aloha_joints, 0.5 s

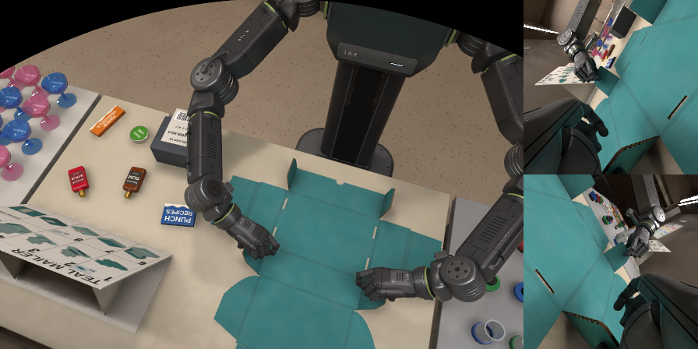R joints 63 33 -64 61 113 -56 -88, 639 -126 45, 31 23 -92, -2 97 24, 26, tips 13 13 90, 13 65 91, 5 37 62, -8 34 56, -18 33 50. L joints 74 36 -87 60 135 -49 -96, 640 139 46, 31 -24 -92, 1 97 -25, 25, tips 13 -13 90, 13 -65 92, 5 -37 62, -8 -33 56, -18 -33 50. Torso joints 690. Base. Camera 903 -6 942, -45 -18 -87, -34 94 -2
[1.285, 0.627, -1.516, 1.043, 2.349, -0.861, -1.677, 0.31, 0.013, -0.013, 0.090, 0.013, -0.065, 0.092, 0.005, -0.037, 0.062, -0.008, -0.033, 0.056, -0.018, -0.033, 0.050, 1.096, 0.569, -1.126, 1.060, 1.968, -0.983, -1.540, 0.32, 0.013, 0.013, 0.090, 0.013, 0.065, 0.091, 0.005, 0.037, 0.062, -0.008, 0.034, 0.056, -0.018, 0.033, 0.050, 0.690, 0.000, 0.000, 0.000]

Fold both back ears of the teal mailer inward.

[1.283, 0.480, -1.574, 1.035, 2.255, -0.727, -1.553, 0.31, 0.014, -0.014, 0.090, 0.013, -0.065, 0.091, 0.005, -0.036, 0.063, -0.008, -0.033, 0.056, -0.018, -0.033, 0.049, 1.099, 0.425, -1.191, 1.040, 1.839, -0.868, -1.405, 0.31, 0.013, 0.013, 0.090, 0.013, 0.066, 0.091, 0.005, 0.037, 0.062, -0.008, 0.034, 0.056, -0.018, 0.032, 0.050, 0.690, 0.000, 0.000, 0.000]
